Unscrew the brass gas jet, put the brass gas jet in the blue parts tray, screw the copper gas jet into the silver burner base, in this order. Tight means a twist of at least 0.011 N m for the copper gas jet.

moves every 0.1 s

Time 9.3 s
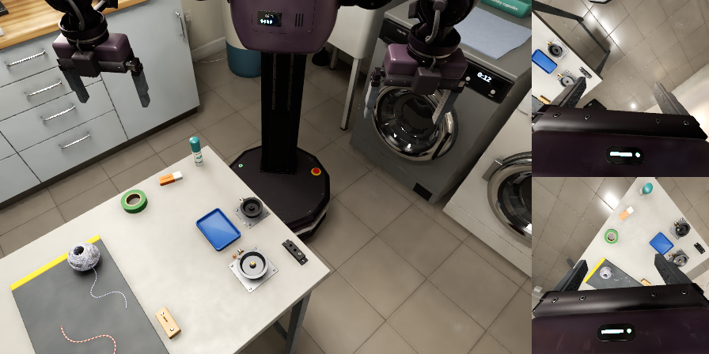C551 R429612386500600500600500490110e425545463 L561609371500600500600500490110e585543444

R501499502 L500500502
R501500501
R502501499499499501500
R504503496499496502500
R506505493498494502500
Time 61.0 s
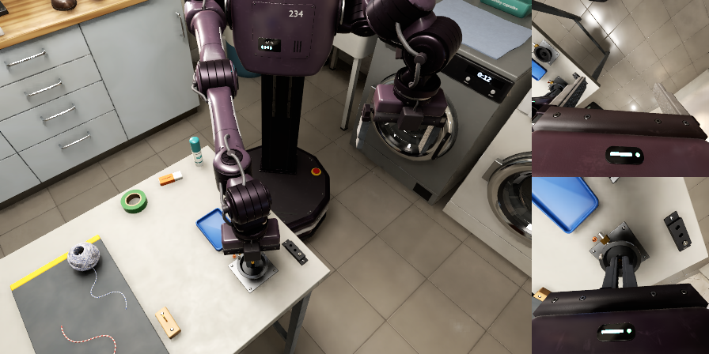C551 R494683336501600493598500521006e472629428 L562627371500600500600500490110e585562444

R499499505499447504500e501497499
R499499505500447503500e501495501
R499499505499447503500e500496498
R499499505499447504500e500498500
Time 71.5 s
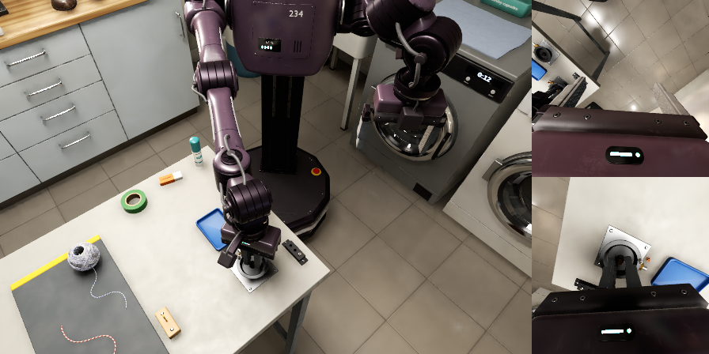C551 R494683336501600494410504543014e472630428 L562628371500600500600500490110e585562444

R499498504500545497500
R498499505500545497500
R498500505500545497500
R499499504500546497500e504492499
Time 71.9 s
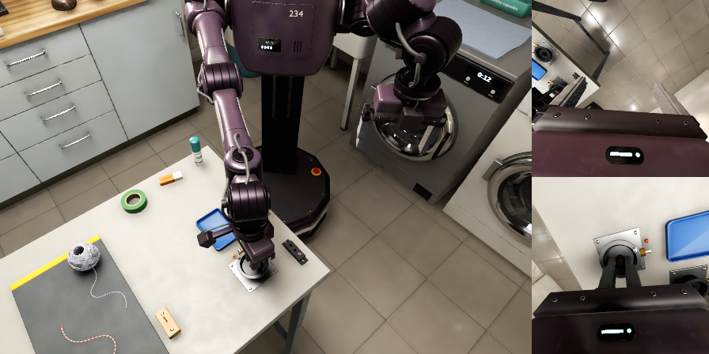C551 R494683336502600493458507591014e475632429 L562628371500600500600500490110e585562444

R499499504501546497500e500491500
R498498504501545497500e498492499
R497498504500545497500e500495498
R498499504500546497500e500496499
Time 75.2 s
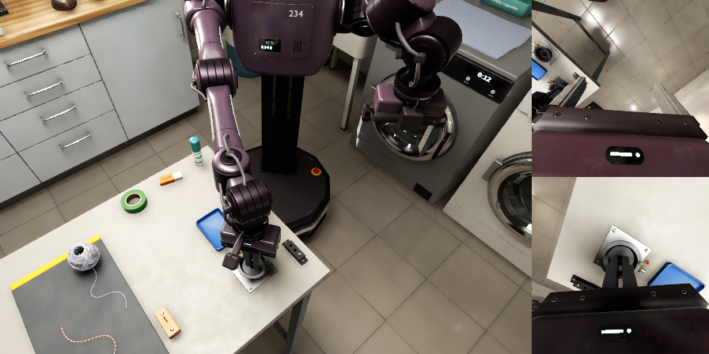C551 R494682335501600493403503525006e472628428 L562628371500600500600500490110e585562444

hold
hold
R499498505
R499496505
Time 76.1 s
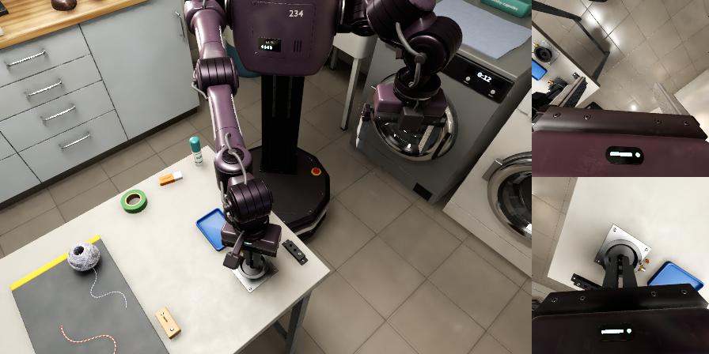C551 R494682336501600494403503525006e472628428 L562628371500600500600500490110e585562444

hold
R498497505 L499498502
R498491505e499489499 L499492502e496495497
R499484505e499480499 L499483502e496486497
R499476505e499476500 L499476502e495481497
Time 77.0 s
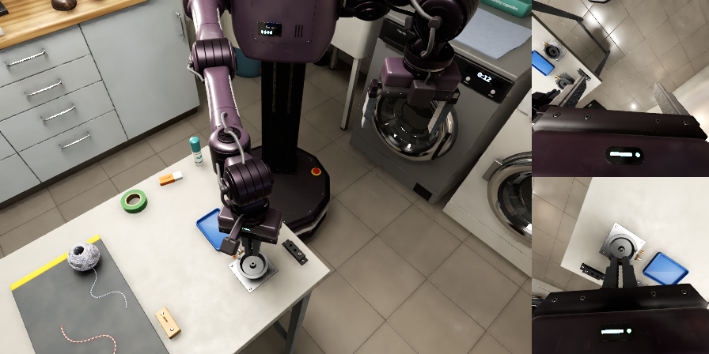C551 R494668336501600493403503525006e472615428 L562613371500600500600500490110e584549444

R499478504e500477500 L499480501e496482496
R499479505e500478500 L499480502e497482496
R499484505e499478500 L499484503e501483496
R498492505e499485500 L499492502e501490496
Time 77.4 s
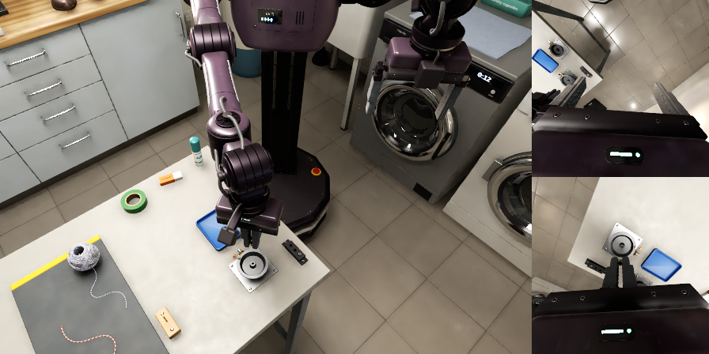C551 R494659335501600493403503525006e472606428 L562605371500600500600500490110e585540444

R498498505e499495501
Re500498500
L499499502
hold
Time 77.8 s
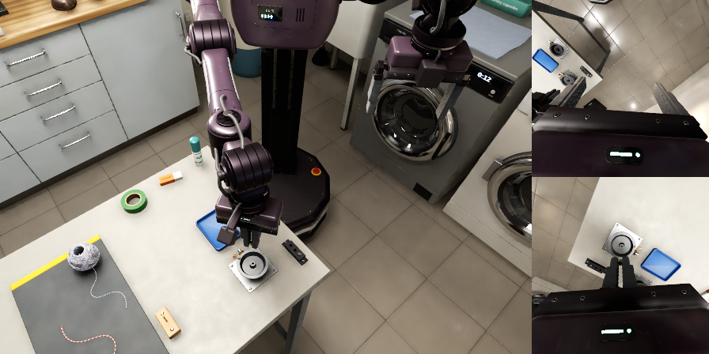C551 R494659335501600494403503525006e472605428 L562605371500600500600500490110e585540444

R499498506500501499500
R495502510500508499500
R489509516500518500500
R481518525501532500500e493553512
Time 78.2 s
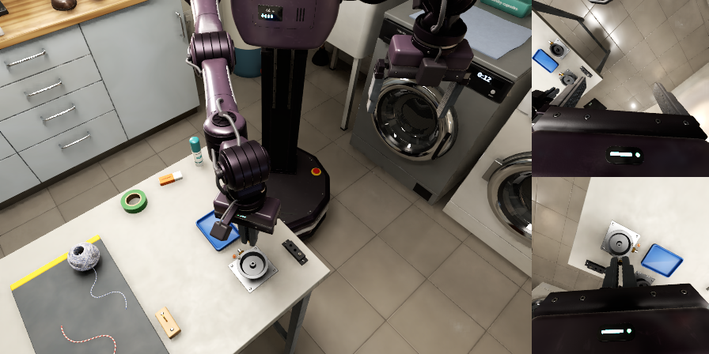C551 R492661338501600493408503538006e471616430 L562605371500600500600500490110e585539444

R475523531502545500500e492552518
R471526533502550500500
R474526532502549500500
R478527528501544501500
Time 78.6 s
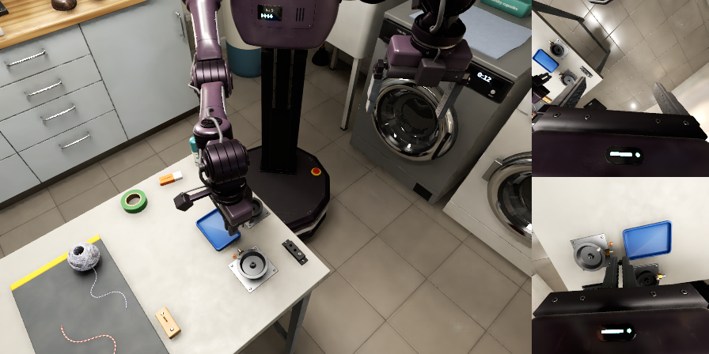C551 R481672351498600496454502589006e467639440 L562605371500600500600500490110e585539444

R482528522501537501500
R487524515501527501500
R492516509501518501500
R497508505501509501500
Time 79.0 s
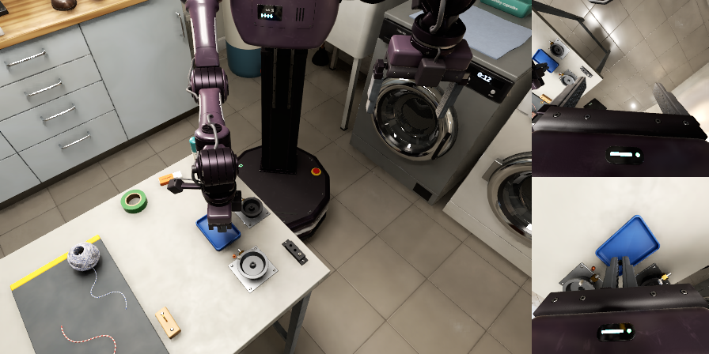C551 R476682357495600499496501600006e464647446 L562605371500600500600500490110e585539444

R498502503
R499499502500500500500
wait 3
R499499502
hold
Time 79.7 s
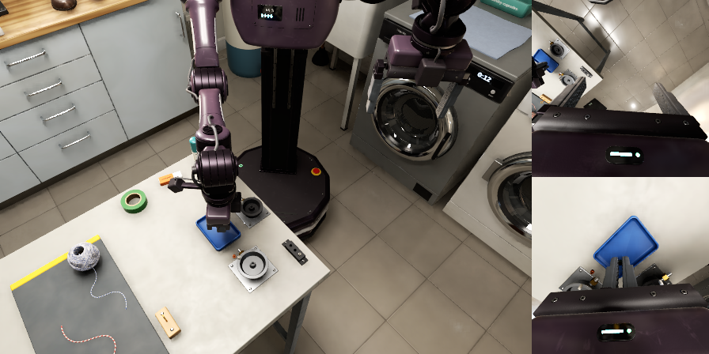C551 R475682358495600500498500600006e464647446 L562605371500600500600500490110e585539444

R499499503
R499499502
hold
hold
R500502500
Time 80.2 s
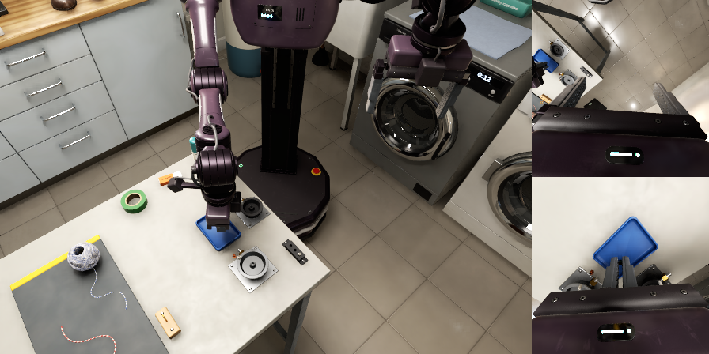C551 R475682358495600500498500600006e463648446 L562605371500600500600500490110e585539444

R500506499
R500509498
R499510498
R499507499
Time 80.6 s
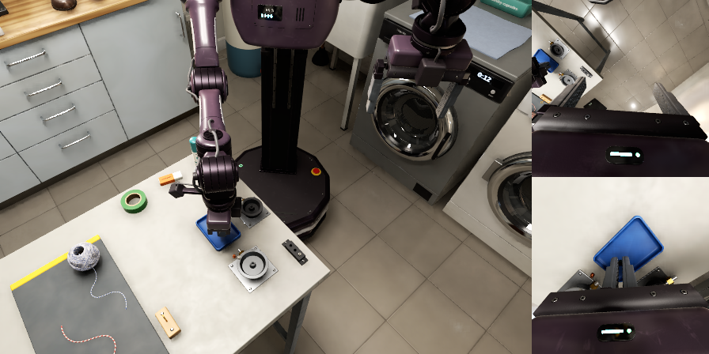C551 R475686357495600500498500600006e464647445 L562605371500600500600500490110e585539444

R499503501499500500507
hold
R500500502500500500500
hold
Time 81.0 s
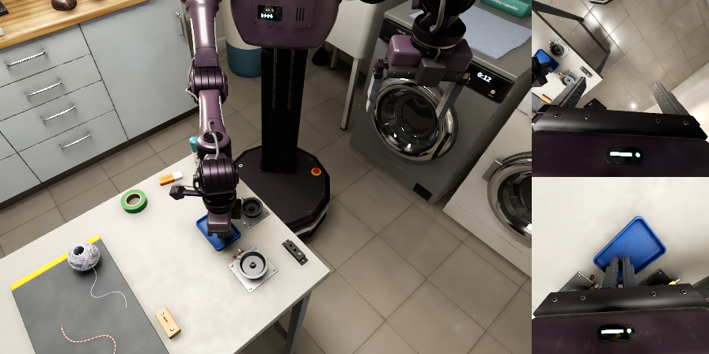C551 R475687357495600499498501600006e463647446 L562605371500600500600500490110e585539444

hold
hold
R499499501
hold
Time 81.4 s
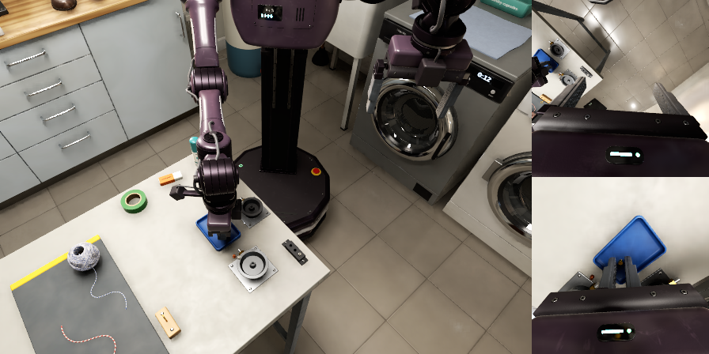C551 R475687356495600499498500600013e464647446 L562605371500600500600500490110e585539444

hold
hold
R499496501
R499492499
R498490491500500499500
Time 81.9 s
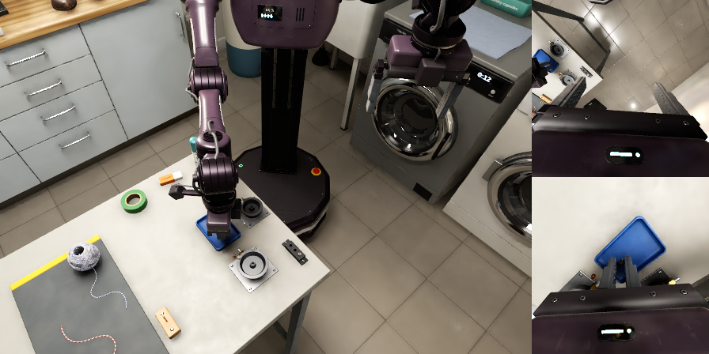C551 R475686356495600499498501600013e464647445 L562605371500600500600500490110e585539444

R497490482500500498500
R498492474500500497500
R500495472500500496500
R508498481
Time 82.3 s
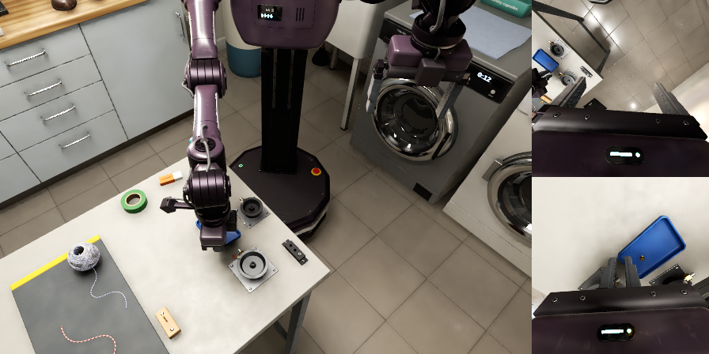C551 R475683345499600500498500600013e464633436 L562605371500600500600500490110e585539444

R514500491
R514501498499500499500
R510500502
R504500503
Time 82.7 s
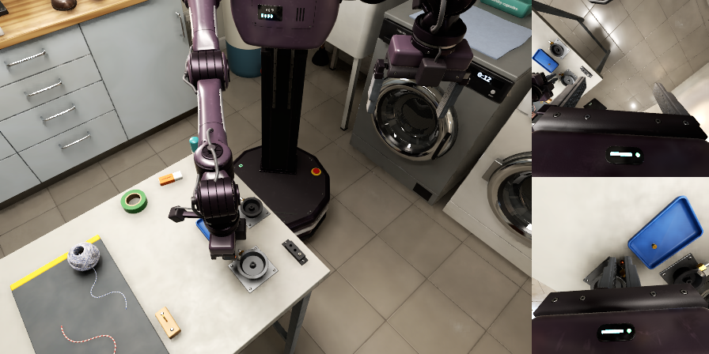C551 R480684342500600500498500600013e467627433 L562605371500600500600500490110e585539444

hold
hold
hold
hold
hold
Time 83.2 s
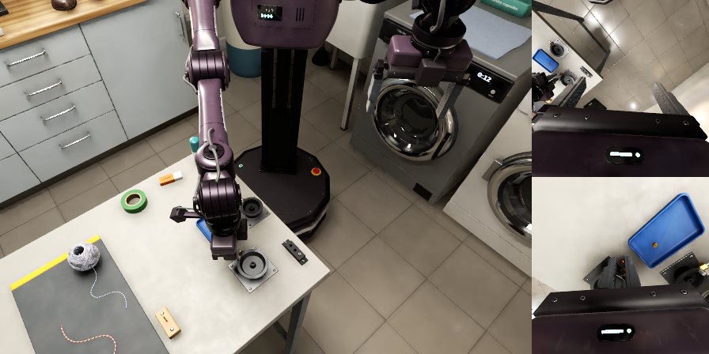C551 R481684342500600500498500600013e467627433 L562605371500600500600500490110e585539444

R499498504
R499498505
hold
hold
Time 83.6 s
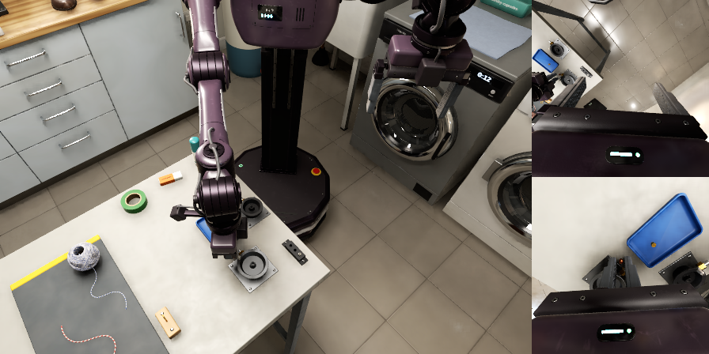C551 R481684343500600500498500600013e467628433 L562605371500600500600500490110e585539444

hold
R500502503
R500505503
R501508503
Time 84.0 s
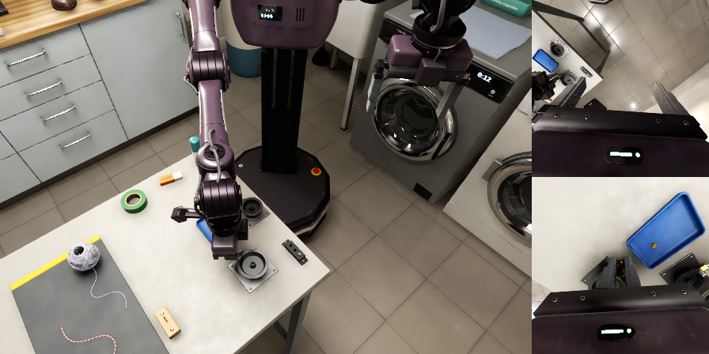C551 R481686343500600500498500600013e467628433 L562605371500600500600500490110e585539444

R501509503
R501507503
R500503503
R499501503
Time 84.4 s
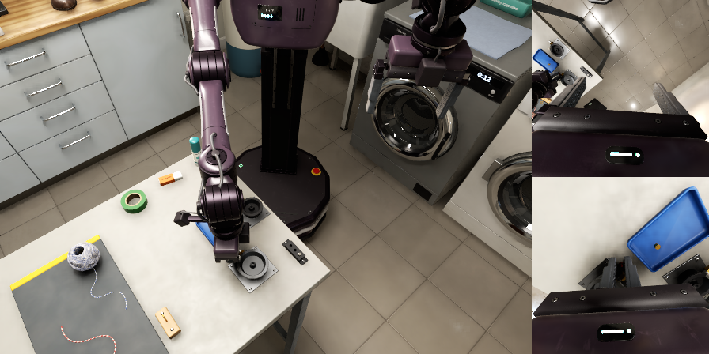C551 R481689343500600500498500600013e468627433 L562605371500600500600500490110e585539444

hold
hold
hold
R499498503500500500495
hold
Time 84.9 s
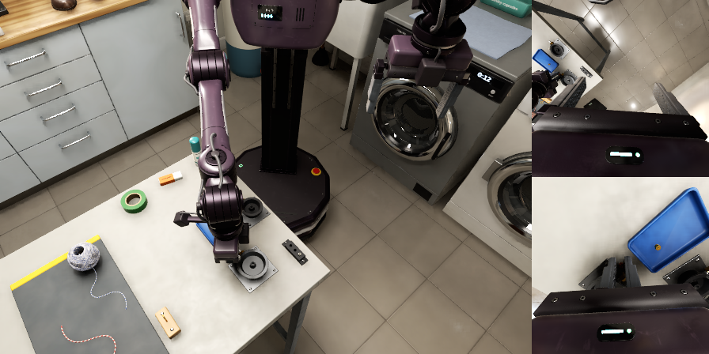C551 R481689342500600500498500600013e467627433 L562605371500600500600500490110e585539444

R499498504500500500495
hold
R499499503
R499499503500500500497
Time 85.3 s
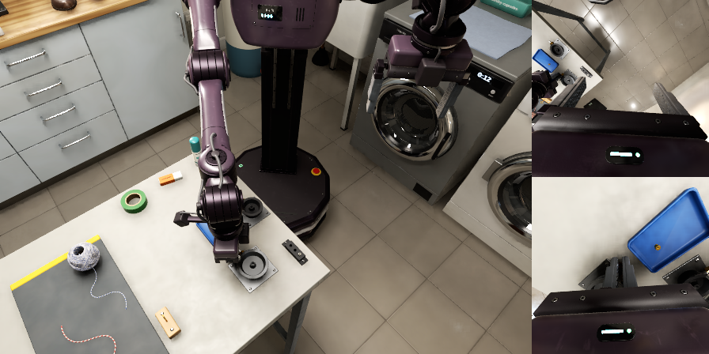C551 R481689342500600500498500600006e467626433 L562605371500600500600500490110e585539444

hold
hold
hold
hold
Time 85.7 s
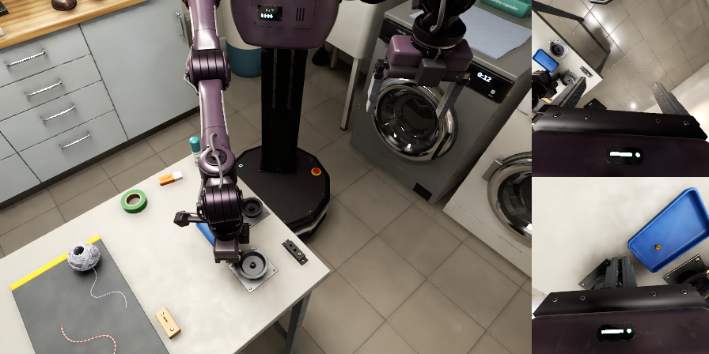C551 R481689343500600500498500600005e468626433 L562605371500600500600500490110e585539444

hold
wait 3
R498495504
R495491504500499502500
R486485505500499507500
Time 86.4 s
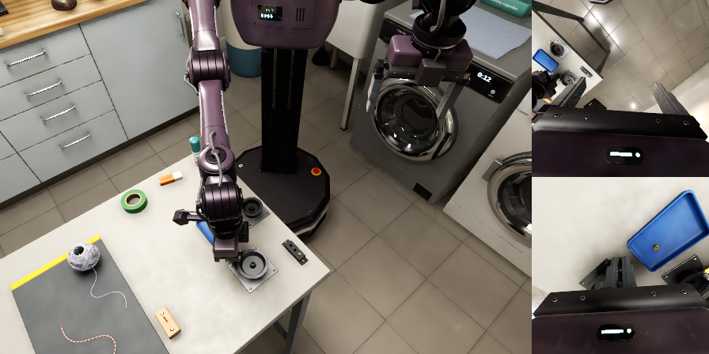C551 R481687343499600500498500600005e467627433 L562605371500600500600500490110e585539444

R477481506499500512500
R465485507499500518500
R457492507499499524500
R453497508499498527500
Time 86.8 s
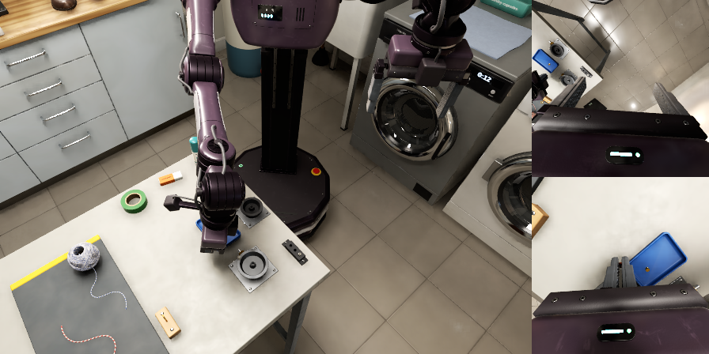C551 R467681344473596498497501600005e462631434 L562605371500600500600500490110e585539444

R452498508499498528500
R450499508499499529500
R450499507499499529500
R453501507499499527500
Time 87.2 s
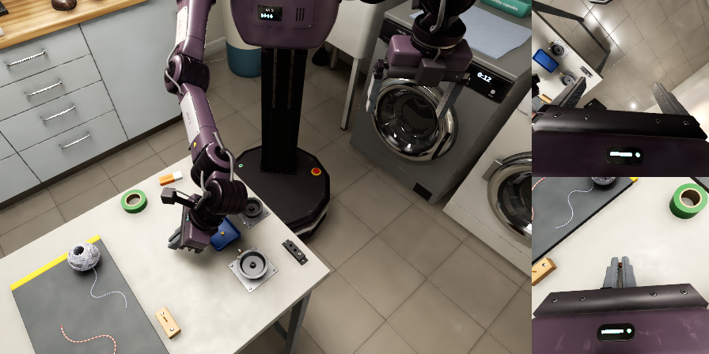C551 R446681347435576495494501600005e452633435 L562605371500600500600500490110e585539444

R459503506499499524500
R468508506499499520500
R477510505499499514500
R487508503499500508500
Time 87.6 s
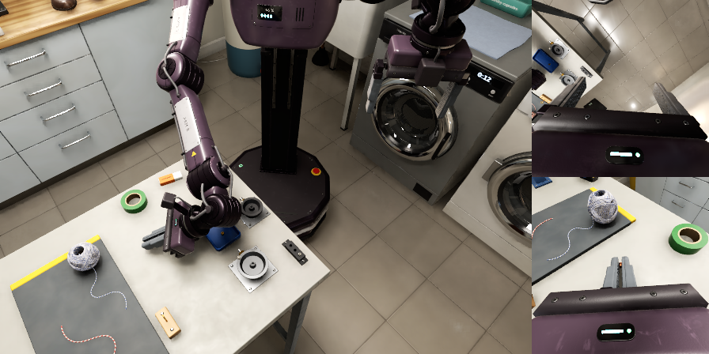C551 R431685348415552493492500600005e449632435 L562605371500600500600500490110e585539444

R495505502
R500503503500500501500
R500502503
hold
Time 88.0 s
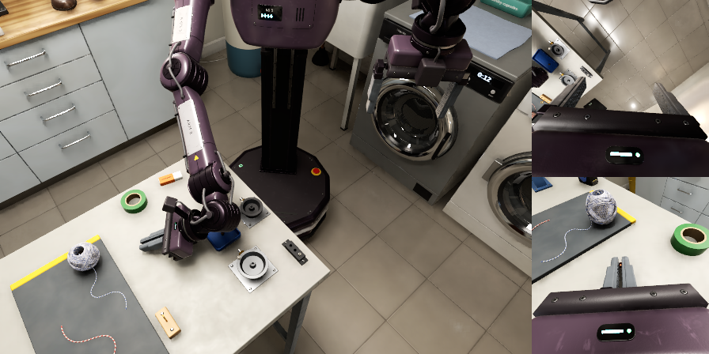C551 R430687348413549494493500600005e452632435 L562605371500600500600500490110e585539444

hold
R500499503
hold
R499499503500500500511
hold
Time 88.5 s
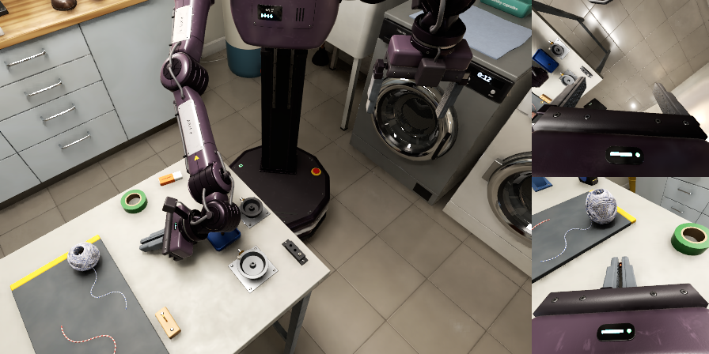C551 R430687348413550494493500600005e452632435 L562605371500600500600500490110e585539444

hold
hold
R500498502500500499500
R500496502500500495500
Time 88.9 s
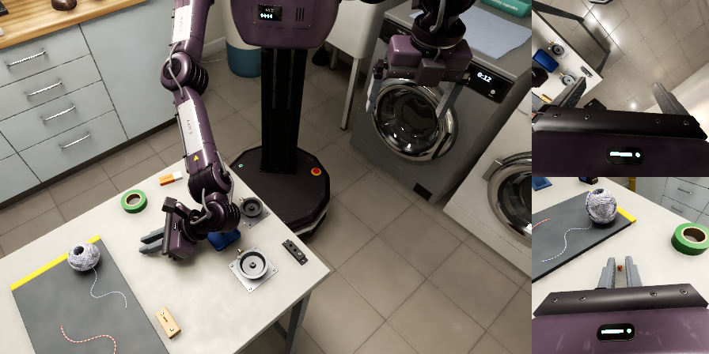C551 R430687348414551494493500600016e452632435 L562605371500600500600500490110e585539444

R500495503500500490500
R499496503501500481500
R499497503502500474500
R498497502502500471500
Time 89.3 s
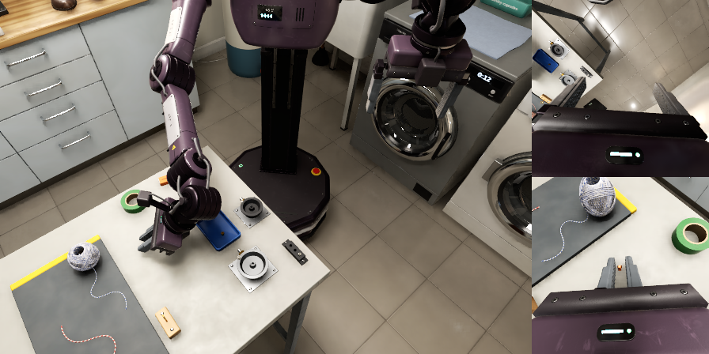C551 R430685348434575495493500600016e443635438 L562605371500600500600500490110e585539444

R498499502502500470500
R498500501502500470500
R498500501502500469500
R499500502502500469500e509496495
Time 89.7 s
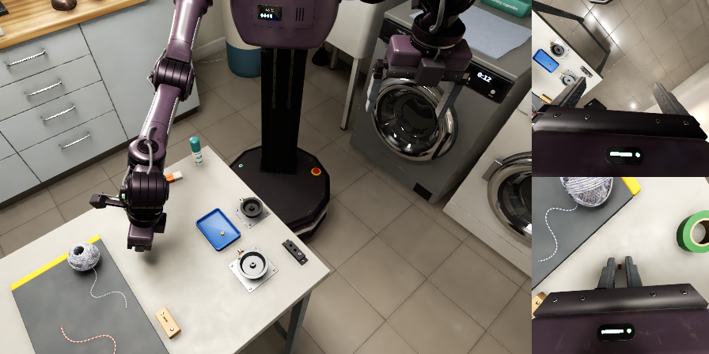C551 R428686348475597498492500600016e443638440 L562605371500600500600500490110e585539444

R499500502501500471500
R500500502501500478500
R500499501501500485500
R500499502500500492500
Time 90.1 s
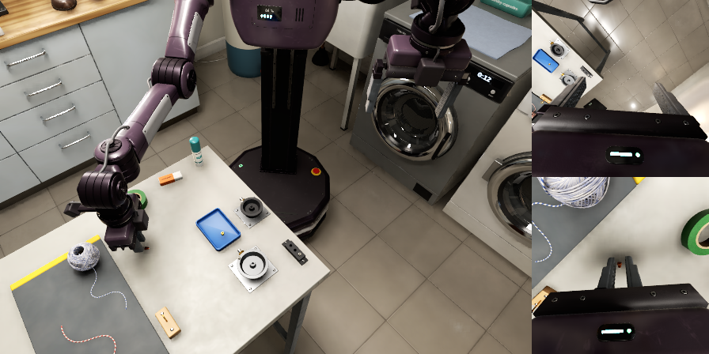C551 R428686348505600500492500600016e445635437 L561605371500600500600500490110e585539444

R500498502
hold
hold
hold
hold
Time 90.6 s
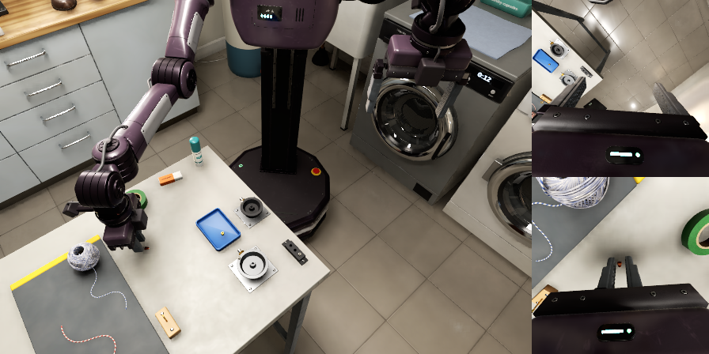C551 R428686348505600500492501600016e445635437 L562605371500600500600500490110e585539444

R500499501
R501499501
hold
hold
R501501502
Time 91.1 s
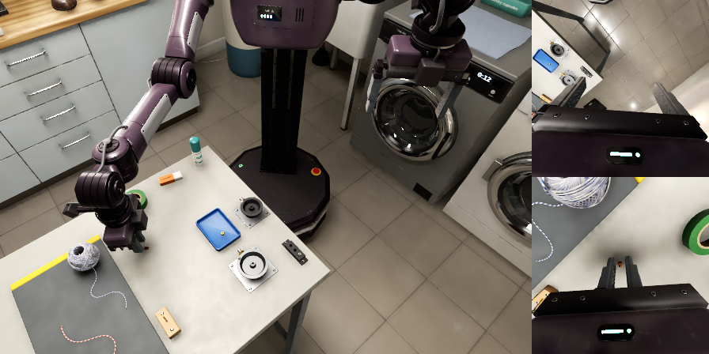C551 R429686348505600500492501600016e444635437 L562605371500600500600500490110e585539444

R502504501
R502506501
R501506501
R501505502
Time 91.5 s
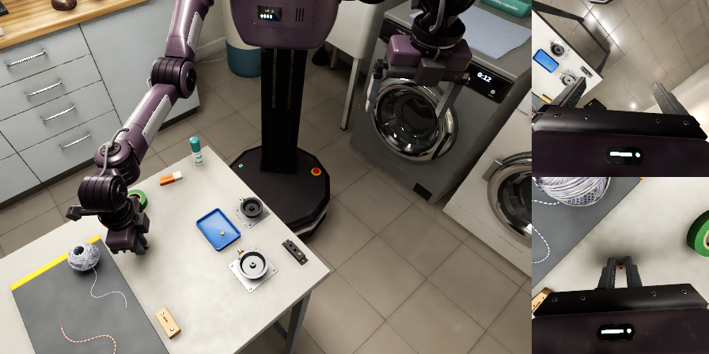C551 R429689347505600500492501600016e444634437 L562605371500600500600500490110e585539444

R500502502
R500500502
R500499502
hold
hold
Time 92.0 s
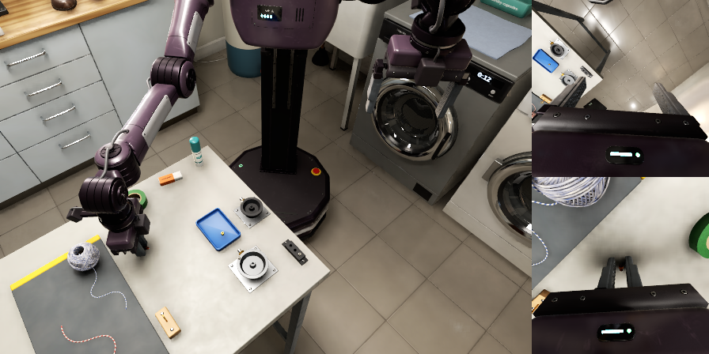C551 R429690347505600500492501600016e444634437 L562605371500600500600500490110e585539444

R501499502501500500494
hold
R501499502500500500494
R500499503499500500496
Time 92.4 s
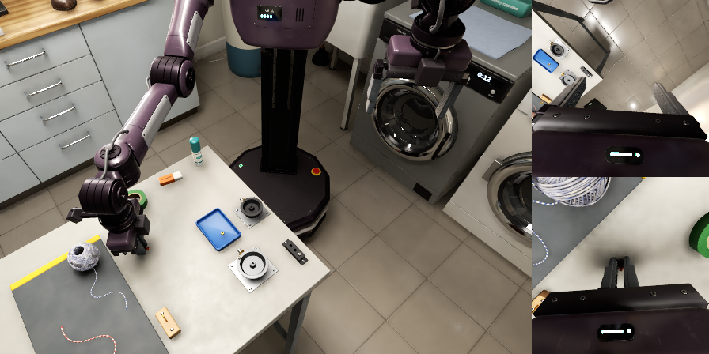C551 R429690347505600500492500600007e444633436 L562605371500600500600500490110e585539444

hold
R501499502500500500497
R501499502
hold
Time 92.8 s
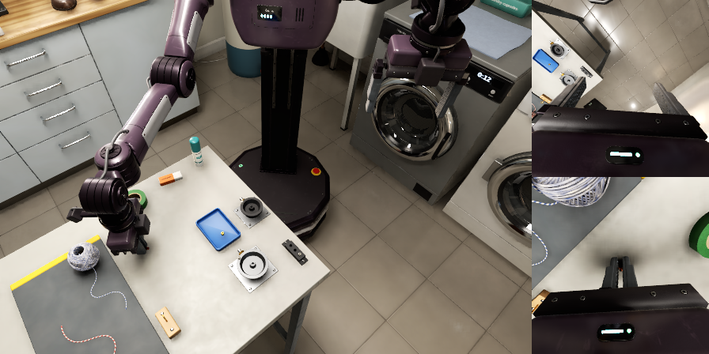C551 R429690347505600500492500600007e444634437 L561605371500600500600500490110e585539444

hold
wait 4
R501499503
hold
R501499502
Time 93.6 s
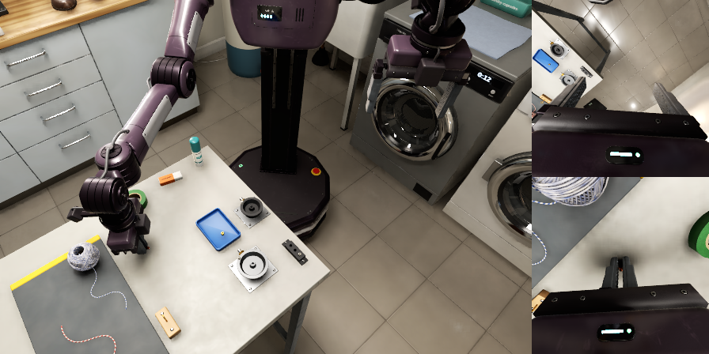C551 R429690348505600500492500600007e444634437 L562605371500600500600500490110e585539444

hold
R501499502500500501500
R500496502500500505500
R500494502499500510500
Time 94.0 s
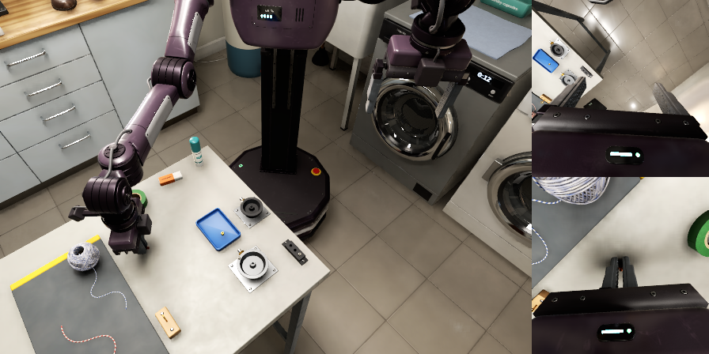C551 R429689347500600500492500600007e445634437 L561605371500600500600500490110e585540444

R500493502498501517500
R501493503499501523500
R501495503499500526500
R501497502498500528500
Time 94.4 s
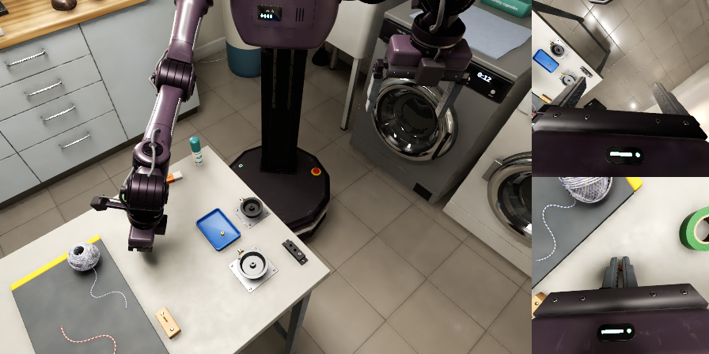C551 R429687348465594498493500600007e444639440 L562605371500600500600500490110e585539444

R500497502498500529500 L500500501
R500497502498500529500
R500497502498500529500
R501497502499500529500
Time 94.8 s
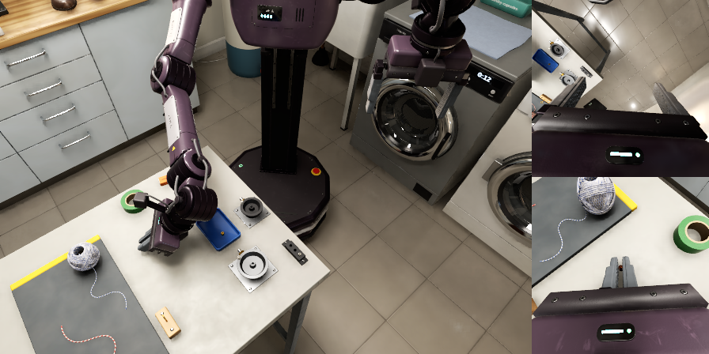C551 R430686348428570495493500600007e443636438 L562605371500600500600500490110e585540444

R500497502499500528500
R500497502498500526500
R500499502498499519500
R500499503499499512500
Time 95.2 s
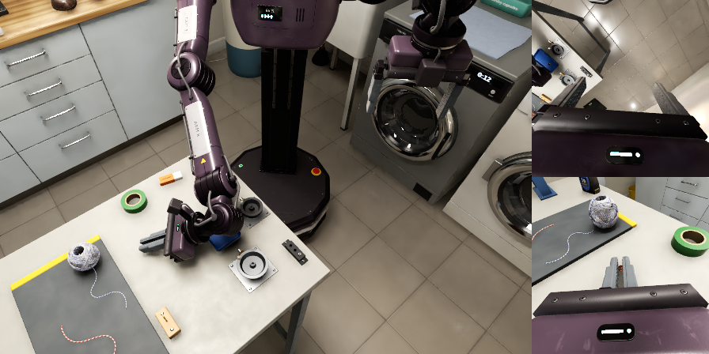C551 R430686348409542494493500600007e456631434 L562605371500600500600500490110e585540444

R499500504
R500500504500500501500
Re517495499
hold
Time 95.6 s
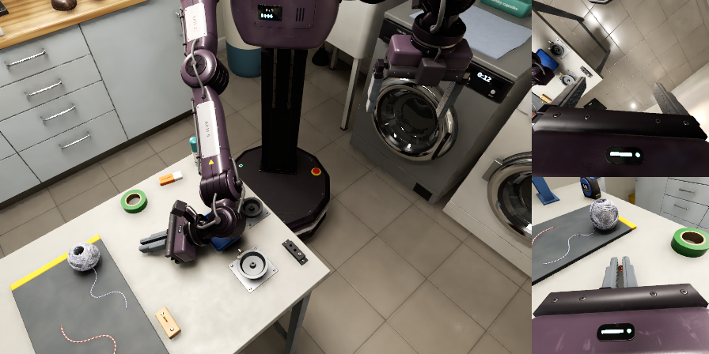C551 R430686348408539494493500600007e465629434 L562605371500600500600500490110e585539444

hold
hold
R499498504500500500500
hold
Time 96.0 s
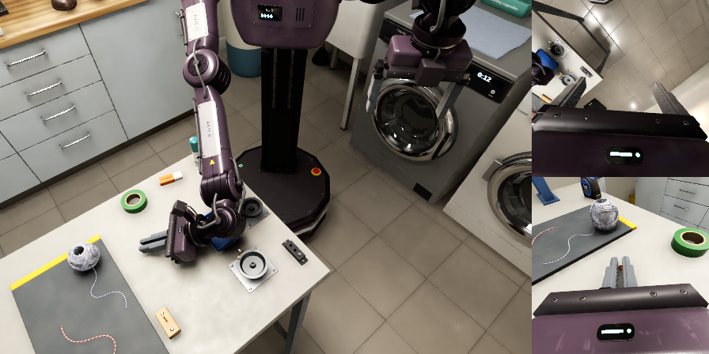C551 R430686347408538494493500600007e466629433 L562605371500600500600500490110e585539444

hold
R499498505
R499498505500500500509
hold
hold
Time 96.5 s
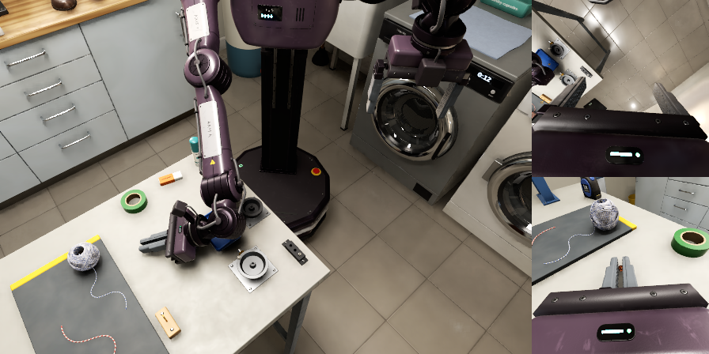C551 R430686347408538494493500600007e467628433 L562605371500600500600500490110e585539444

hold
R499498505500500499500e495502500
R499498504500500498500e483504502
R498496505500500496500e469507503
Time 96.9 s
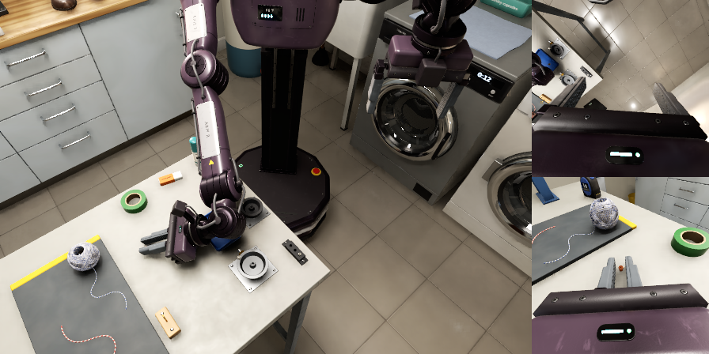C551 R430686347408540494493500600016e463630434 L562605371500600500600500490110e585540444

R498495506498500489500e458511506
R498493506496501482500
R499495504494504477500
R501497502492506473500
